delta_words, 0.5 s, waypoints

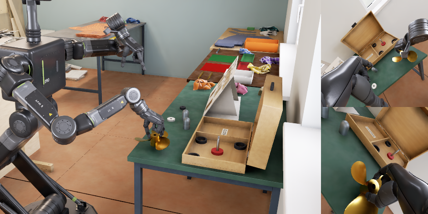R -13 691 1440, 0 100 -1, 100 0 8, 19, tips 20 25 124, 19 72 126, 6 45 62, -10 43 56, -22 42 51. L -119 435 1656, 0 100 -1, -90 0 43, 71, tips 15 12 123, 15 -104 124, 6 -44 74, -10 -40 66, -21 -39 59. Base. Camera 1556, 1 36 93, 100 -2 0

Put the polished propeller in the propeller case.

R left 37 up 2 away 1 ccw 1 close 15t502536485i501464485m500499501r500500500l501499501 L left 1 away 1 tipaway 0 open 1t500500501i499498500m500500500r500500500l500500500 B533515492
